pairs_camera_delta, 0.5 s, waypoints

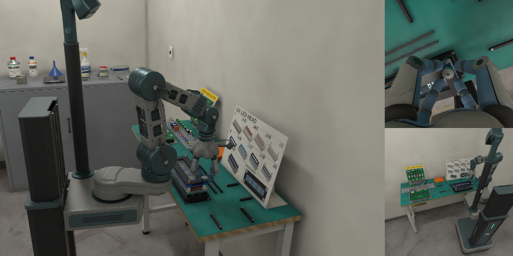R 49 191 1437, -2 93 36, -74 23 -64, 38, tips 0 -29 158, 28 0 158, 0 28 157, -29 0 157. Base. Camera 792, 3 -93 -36

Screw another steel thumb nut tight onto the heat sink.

position x=-18 y=-48 z=+41 rotation rx=+0.2 ry=-19.5 rz=-7.3 grip=+1 thumb thumb_x=+0 thumb_y=+0 thumb_z=+0 index index_x=+0 index_y=+0 index_z=+0 middle middle_x=+0 middle_y=+0 middle_z=+0 ring ring_x=+0 ring_y=+0 ring_z=+0 | base forward=+0 left=+0 turn_left=+0.0
